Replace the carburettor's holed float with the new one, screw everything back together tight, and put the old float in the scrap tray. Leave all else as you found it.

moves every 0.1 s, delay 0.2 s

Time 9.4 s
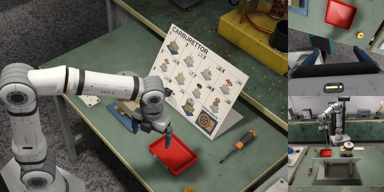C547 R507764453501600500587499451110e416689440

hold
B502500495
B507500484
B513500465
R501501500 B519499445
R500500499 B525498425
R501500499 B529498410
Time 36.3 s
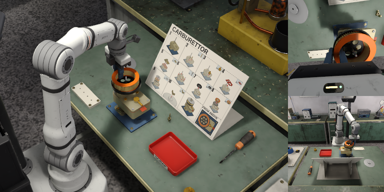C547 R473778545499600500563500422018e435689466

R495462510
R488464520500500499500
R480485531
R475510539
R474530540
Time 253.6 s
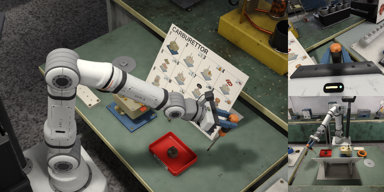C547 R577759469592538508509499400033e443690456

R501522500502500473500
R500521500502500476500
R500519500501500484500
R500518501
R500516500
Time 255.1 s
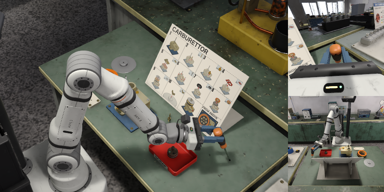C547 R569778468598519509509501400032e458693458

R490509500499499524500
R490509500499500523500
R491508499499500523500
R491507500499500523500
R492507499498500523500
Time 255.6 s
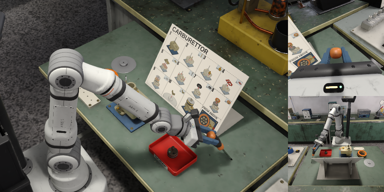C547 R564782468585553507509500400032e446690457

R491507499498500523500
R492507499498500522500
R494505500499500515500
hold
hold
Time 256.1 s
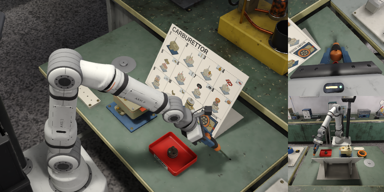C547 R560784467561579505509500400032e445690457

hold
R500492500500500502500
R499481502500499504500
R491468510499496511500
R480462520498489518500
R473464527495474521500
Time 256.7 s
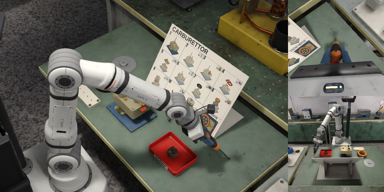C547 R560782467557582505509500400031e445690457

R471470529494458520500
R470476529492447518500
R470478528489443516500
R470479527486441513500
R471480526485441510500
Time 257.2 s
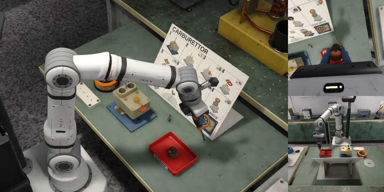C547 R547766479523596515557499418031e443690457

R472480527487440505500
R472481528491440502500
R472481529496439500500
R472482530499439500500
R472482531501439501500
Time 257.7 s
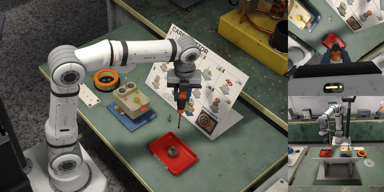C547 R532756492500600501600500506031e445690461

R472483532501439501500
R471485532501439501500
R471487532501439501500
R470490533501439501500
R471494532501441500500
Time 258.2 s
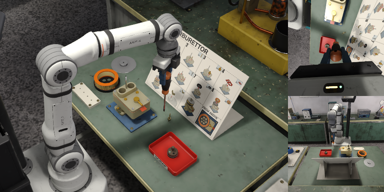C547 R517747508500600500543500590031e438689460

R475502528501451500500
R480508522501465501500
R489508513500481501500
hold
hold
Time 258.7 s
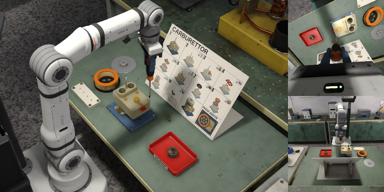C547 R504746522500600500457500590031e435689460

hold
hold
R501505500
R501510500
R501512500
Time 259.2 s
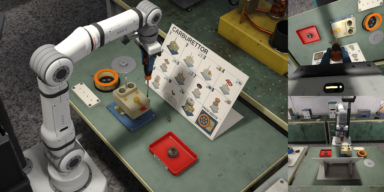C547 R503747523500600500451500587031e435689460

R500510500500504500500
R500506500500525499500
R500505500500548500500
R501505501500562500500
R501505501500565500500
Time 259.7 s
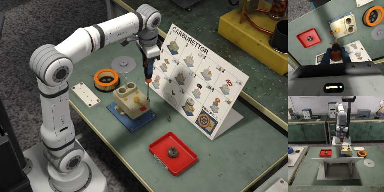C547 R503751523501600500470500596031e435689460

R500504502500565500500
R501504501500565500500
R501504501499565500500
R501504501500566500500
R501504501500566500500
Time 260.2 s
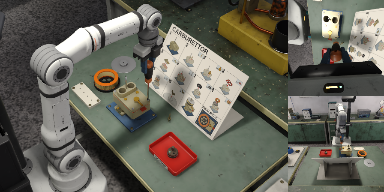C547 R503751523500600500572500569031e435689460

R502504500500566500500
R502504500500565500500
R502504500500565500500
R501504500499565499500
R501504500499566500500
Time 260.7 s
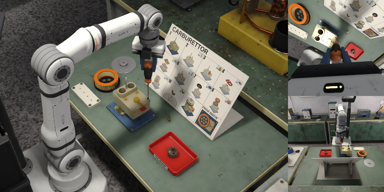C547 R504751523500600500594500465031e435689461

R501504499500566500500
R501504499500566500500
R500504499500565499500
R500504500499565499500
R500504499500565500500
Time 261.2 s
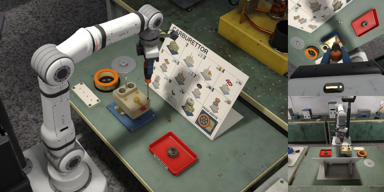C547 R504751523500600500509500400031e435689461

R500504499500566500500
R499504499500566500500
R499504500499566499500
R499504500499565500500
R499504500499565500500
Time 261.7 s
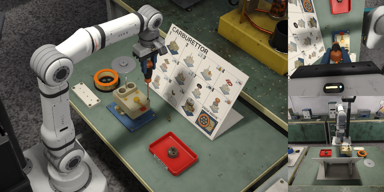C547 R504751523500600500414500449031e435689460

R499504500500565500500
R499504501499562500500
R500504501499541500500
hold
R500504500500503500500
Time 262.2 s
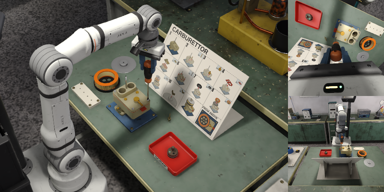C547 R503751523500600500414500551031e435689460

hold
hold
R500500500
R500497500500496500500
R501496500500476500500
R501497500500454500500
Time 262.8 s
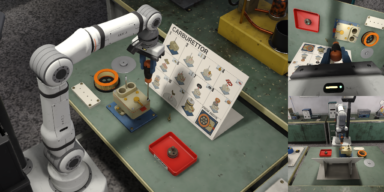C547 R503751523500600500418500557031e435689460

R501499500500441501500
R501500499500439501500
R501499499500438501500
R501499500501438500500
R501499501501438501500
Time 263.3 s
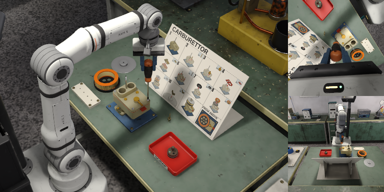C547 R504750523500600500401500487031e435689460

R501500501500438501500
R501500501500437500500
R500500501500437500500
R499499500500438500500
R500500501500438501500
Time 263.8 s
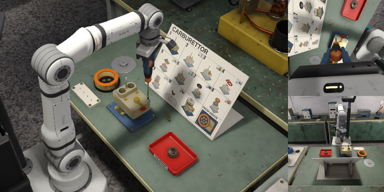C547 R504750523500600500464500407031e435689461

R500500501500438501500
R500500501500438501500
R499499501501437500500
R499499501501437500500
R499499500500438500500
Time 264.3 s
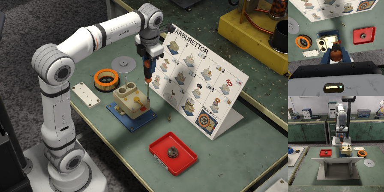C547 R504750524500600500565500424031e436689461

R499500500500438500500
R499500500500438501500
R499500500500437501500
R499500500500437500500
R499500499501441500500
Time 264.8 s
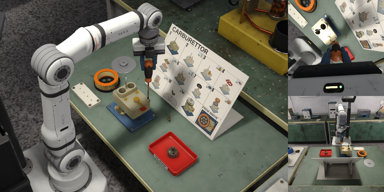C547 R503750524500600500598500522031e435689461

R499503499500462500500
R500506499500488500500
R500506501500521500500
R501504501500546500500
R501504501500560500500
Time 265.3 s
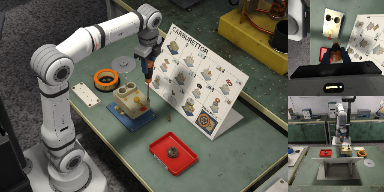C547 R503751524500600500556500583031e435689461

R502504501500563500500
R501504500500564499500
R501504500500564500500
R501504500500563500500
R502504500500563500500
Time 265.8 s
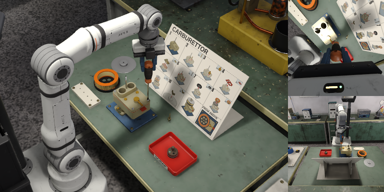C547 R503751524500600500600500505031e435689461

R501504500500564500500
R501504499500564500500
R501504499500563499500
R501504499500563499500
R500504500499564500500
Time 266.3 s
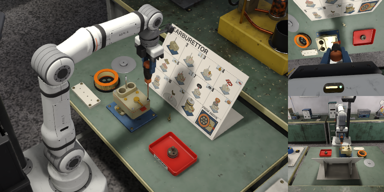C547 R504751523500600500552500415031e435689461

R500504499499564500500
R500504499499563499500
R500504499500563499500
R500504499500564500500
R500504500500564500500
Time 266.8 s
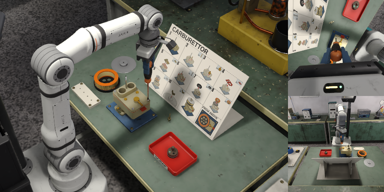C547 R504751523500600500450500414031e435689461

R499504500499564500500
R499504500499563499500
R499504500499563499500
R499504501500560500500
R500504501500540500500
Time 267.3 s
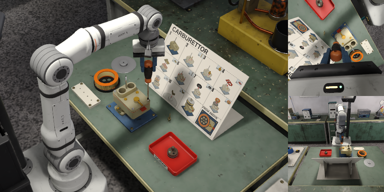C547 R503751523500600500400500504031e435689460

R500504500500517500500
hold
hold
hold
R501500501
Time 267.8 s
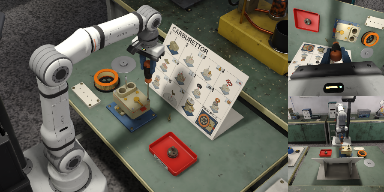C547 R503751523501600500417500556031e434689460

R501497501499497500500
R501496500500477500500
R500497499500454500500
R500499499500441501500
R501500500500438501500
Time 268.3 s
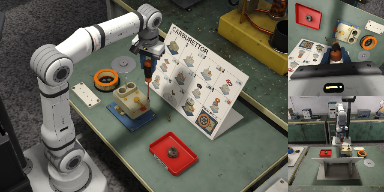C547 R503750523500600500408500539031e435689460

R502500500501438501500
R501499500501438501500
R501499501500438500500
R501500501500438500500
R500500501500437500500
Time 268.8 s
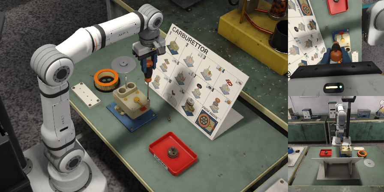C547 R504750523500600500421500438031e435689460

R500500500500437501500
R500499501500438501500
R500499501500438501500
R500499501501438500500
R500500501501437500500
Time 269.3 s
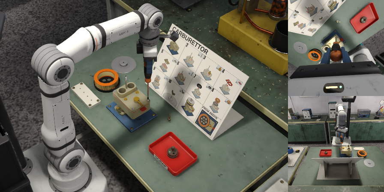C547 R504750523500600500517500401031e435689461

R500500500500438500500
R499500501500438500500
R498500501500438500500
R499499500500437501500
R499499500500437501500
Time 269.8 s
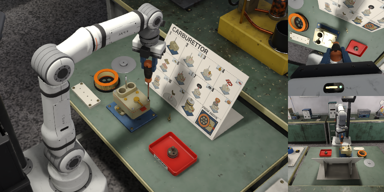C547 R504750524500600500595500469031e435689461

R499500500500438500500
R499500499501438500500
R499500499500441500500
R500503499500461500500
R499506500500488500500
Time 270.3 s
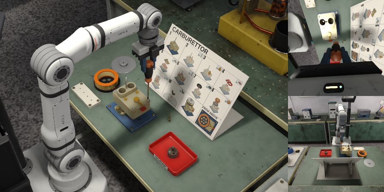C547 R503750524500600500573500569031e435689461

R500505500500521500500
R501503501500546500500
R501504501500560500500
R501504501500563500500
R501504500500563500500
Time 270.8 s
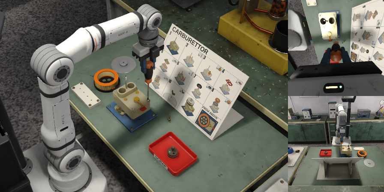C547 R503751524500600500583500556031e435689461

R502504500500564500500
R502504500500564500500
R501504500500564500500
R501504500499563499500
R501504500500563499500
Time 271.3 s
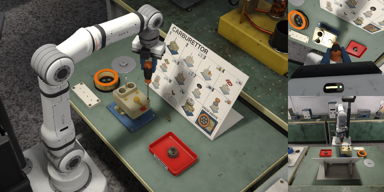C547 R504751523500600500588500453031e435689461

R501504499500563500500
R501504499500564500500
R500504499500564499500
R500504499499564499500
R500504499500563500500
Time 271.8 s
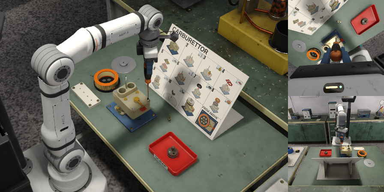C547 R504751523500600500501500400031e435689461

R500504499500563500500
R499504500499563500500
R499504500499564500500
R500504500499564500500
R499504500500564500500
